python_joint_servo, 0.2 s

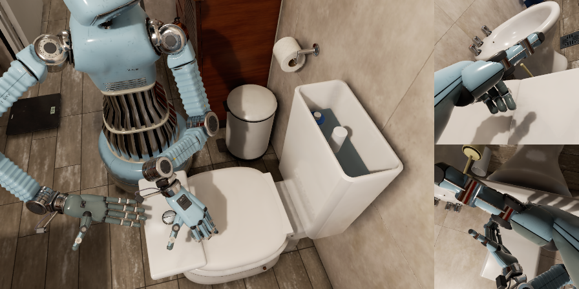R joints 80 70 -106 92 -128 -54 33, 608 -93 165, 49 55 67, 5 75 -65, 108, tips 123 35 39, 29 204 87, 4 218 91, -20 206 88, -43 176 76. L joints 53 21 -24 99 -12 -99 67, 673 136 79, -8 -6 -99, -81 -58 10, 0, tips 112 -93 55, 24 -101 125, 6 -111 125, -11 -116 122, -30 -152 106. Torso joints 86. Camera 1095 115 1083, -59 14 -80, 23 97 1
right.servo_j([1.401, 1.219, -1.853, 1.604, -2.233, -0.934, 0.570])
right.gripper.move(0.108)
right.move_thumb(0.123, 0.035, 0.039)
right.move_index(0.029, 0.204, 0.087)
right.move_middle(0.004, 0.218, 0.091)
right.move_ring(-0.020, 0.206, 0.088)
right.move_little(-0.043, 0.176, 0.076)
left.servo_j([0.921, 0.359, -0.421, 1.726, -0.206, -1.724, 1.165])
left.gripper.move(0.000)
left.move_thumb(0.112, -0.093, 0.055)
left.move_index(0.024, -0.101, 0.125)
left.move_middle(0.006, -0.111, 0.125)
left.move_ring(-0.011, -0.116, 0.122)
left.move_little(-0.030, -0.152, 0.106)
torso.move(0.086)

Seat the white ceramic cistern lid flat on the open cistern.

right.servo_j([1.324, 1.214, -1.872, 1.656, -2.240, -1.028, 0.600])
right.move_thumb(0.123, 0.034, 0.039)
right.move_ring(-0.020, 0.207, 0.087)
left.servo_j([0.966, 0.361, -0.452, 1.638, -0.195, -1.591, 1.140])
left.move_middle(0.006, -0.111, 0.126)
left.move_little(-0.028, -0.154, 0.104)
